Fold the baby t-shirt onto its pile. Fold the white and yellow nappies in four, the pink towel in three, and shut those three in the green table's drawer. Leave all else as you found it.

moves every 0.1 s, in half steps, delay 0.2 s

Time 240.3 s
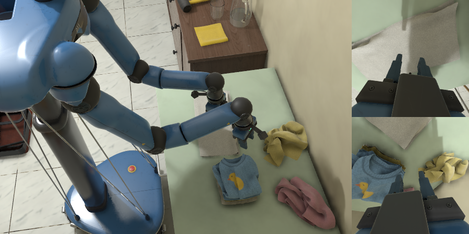C554 R557811443519598503556487582039e470774424 L531827482507600498454501411039e451776509

R503498474494476497500 L487508442499474504500
R503496476496476499500 L487508444499474504500
R503496476496476499500 L489508448499474504500
R503498478494476497500 L490508454501472504500
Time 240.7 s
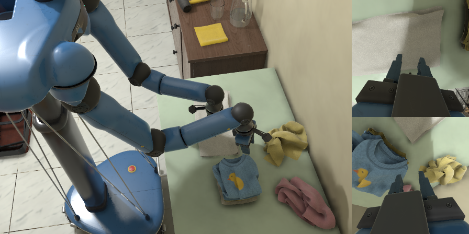C554 R558811436520598503537490592039e470774422 L527830467503600499476500403039e454774502

R502498482494476497500 L491506459501472504500
R502498484496478499500 L490504464499476504500
R501498492498488500500 L495502479500486502500
hold
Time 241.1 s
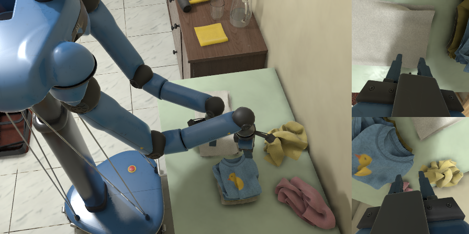C554 R559811432521598503519493598039e470774420 L525832457500600501497501400039e456771497

hold
L500498502498500500500
hold
hold
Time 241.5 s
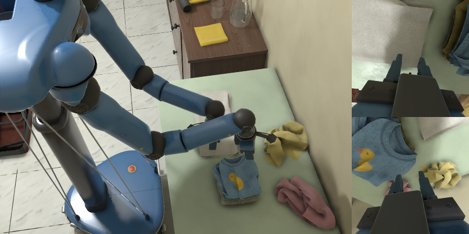C554 R559810431521598503516494598039e470774420 L525832455499600501501501400039e456771496

B499500500
B490500500
B477500500
B469500500
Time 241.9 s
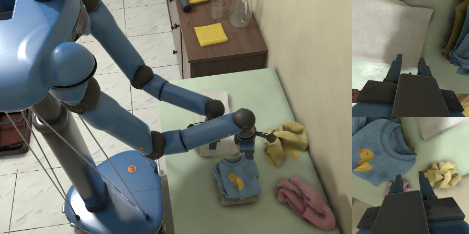C554 R559810431521598503516494598039e470774420 L524832455500600500501500400039e456771496

B471500500
B483500500
hold
hold
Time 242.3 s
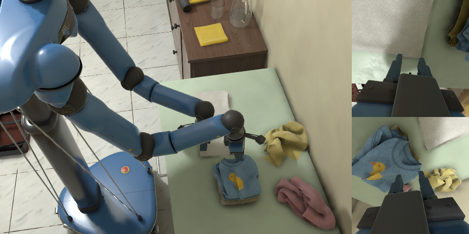C554 R545809429521598503516493598039e457774419 L511831454500600500501500400039e443771495

hold
hold
hold
R486490498
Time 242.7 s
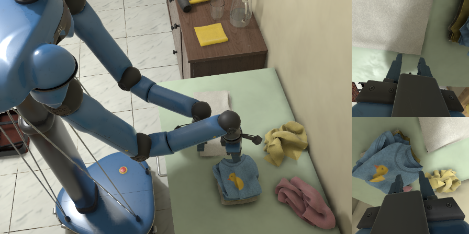C554 R548811430520598503516494598039e458774419 L513832454499600500501500400039e444771495

hold
hold
hold
L511518495500498500500 B500500500
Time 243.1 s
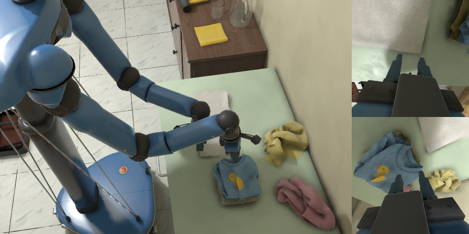C554 R545810429521598503516494598039e458774419 L511831454500600500501500400039e444771495

L511530489502496500500
L512534487504494501500
L514536486502494498500
L516536488502494498500
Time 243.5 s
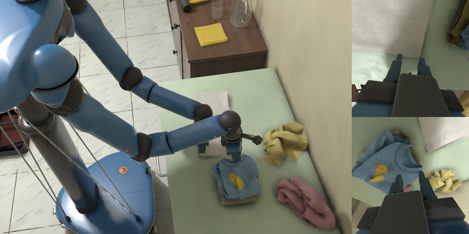C554 R547811430520598503516494598039e458774419 L514835453499600501502501400039e446769493

L515530490502494500500
L509518495
hold
L498498500
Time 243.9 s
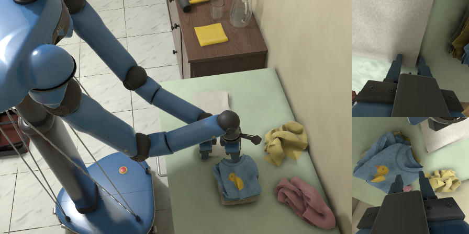C554 R546810429521598503516494598039e458774419 L517843450499600503507503400039e452763489

hold
hold
hold
L502500500
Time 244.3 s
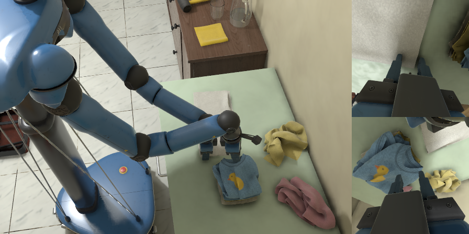C554 R546810429521598503516494598039e458774419 L517844450499600503507503400039e452763489

L502500498
hold
hold
hold
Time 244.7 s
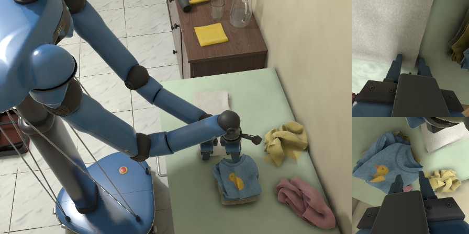C554 R546810429521598503516494598039e458774419 L517844450499600503507503400039e452762488

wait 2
L500502500
L500504500
L498504500
L498506502
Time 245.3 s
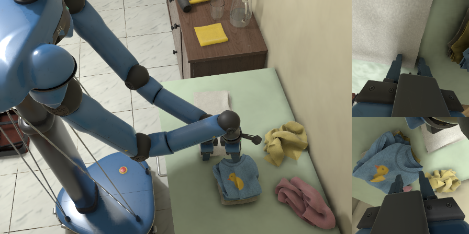C554 R546810429521598503516494598039e458774419 L517844449499600503507503400039e453762488

hold
L499506504500500500492
L499506506
L499506508500500500483
L497506510
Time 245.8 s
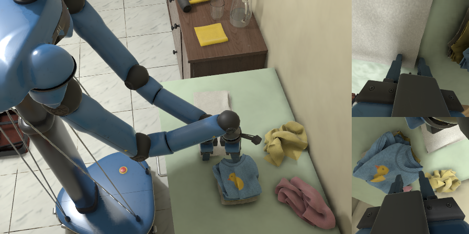C554 R546810429521598503516494598039e458774419 L517844450500600503507503400039e452762488

L497508510498500502490
L497508510
L497508510500500500493
L496508514
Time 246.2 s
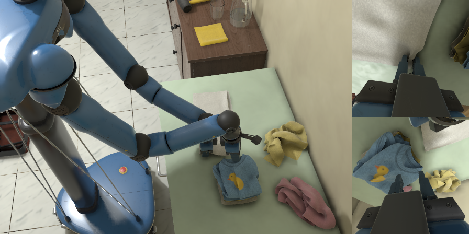C554 R546810429521598503516494598039e458774419 L517844451500600502507502400013e452764490

L498508514
L498508512
L497508510
L497508508502500502490
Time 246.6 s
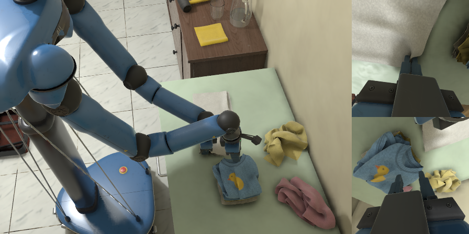C554 R546810429521598503516494598039e458774418 L517844453500600502507502400006e451765491

hold
L498508504500500500500
hold
hold
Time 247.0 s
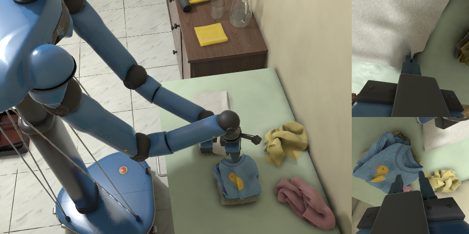C554 R546810429521598503516494598039e458774419 L517844454499600502507502400002e450765491

hold
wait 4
R504502519498496502500 L498504504492500499500
R507506537498490502500 L498502504484500498500
R510508548498488502500 L499498504478500499500
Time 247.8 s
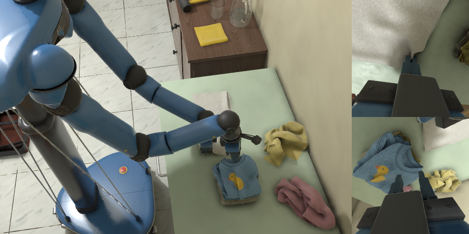C554 R546810430521598503516494599039e458774419 L517844454500600501507501400002e449766493

R508508549498490502500 L499496504474500499500
R508508547498490504500 L500496502474500497500
R506512545498490504500 L500496502474500497500
R505522543497490506500 L500496500474500497500
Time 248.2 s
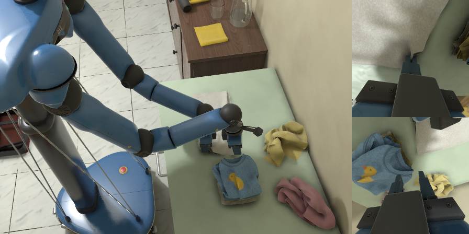C554 R548812440518598503508496600039e461772423 L517843454501599484507484401002e445771499

R503534541499490510500 L500496500472500496500
R501544536500490512500 L500498502476500497500
R499548526501492510500 L498500502482500498500
R500546514501494508500 L500498500490500499500
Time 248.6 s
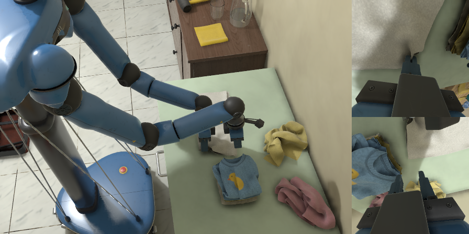C554 R549818449512599502500498600039e466768428 L517842454504594466506465406002e441775505

R501544506501498506500
R502542500501500504500
R498542498499498504500
R500538500499498504500
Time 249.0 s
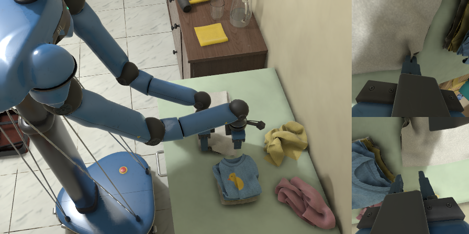C554 R549828452506600503497497600039e469766429 L517842455505591460506460409002e440775506

R500536502
R500532500500500502500
R500526500
R500514500
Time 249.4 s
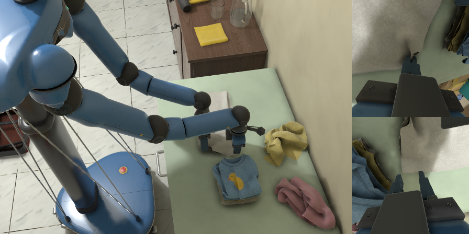C554 R549838452503600503496498600039e473762430 L517842455505592460506460409002e440775506

R500504500
hold
hold
hold
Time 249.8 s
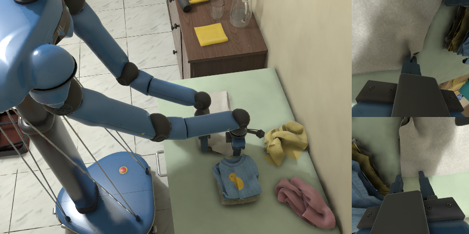C554 R550840452502600503496498600039e474762430 L517842455505592460506460409002e440775506

hold
L498500502
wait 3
R498500500
R494506499500508502500
R488512496501518504500
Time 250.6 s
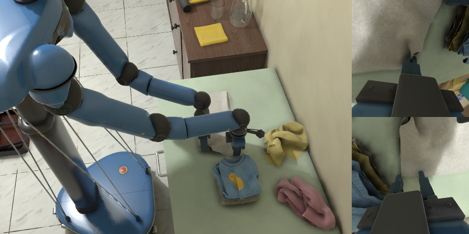C554 R549840452502600503496498600039e474762430 L517842455505592460506460409002e440775506

R488514496501518504500
R488512496500514502500
R492508499500508500500
R496508499
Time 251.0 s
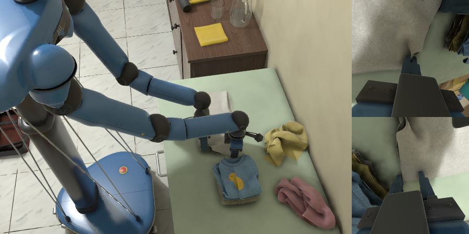C554 R547843452500600503508497600039e473762429 L517842455505592460506460409002e440775506

hold
R500504500
R500504502500500500497
R500504502500500502490
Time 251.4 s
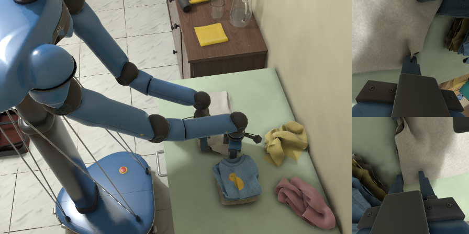C554 R547844452501600503509497600039e473763429 L516842455505592460506460409002e440775506

R499504504498500502490
R499504506498500500490
R501504508 L500500500
R499506508500500500490
R499506510500500500490
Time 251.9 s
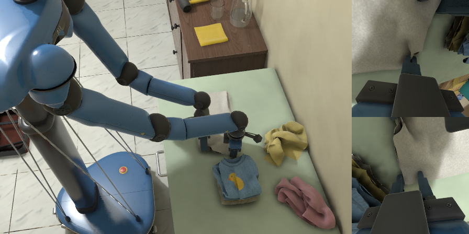C554 R547844453501600503510497600029e473762430 L516842455505592460506460409002e440775506

R499506508500500502491
R499506508500500502491
R499506506500500500495
R499506508500500500495
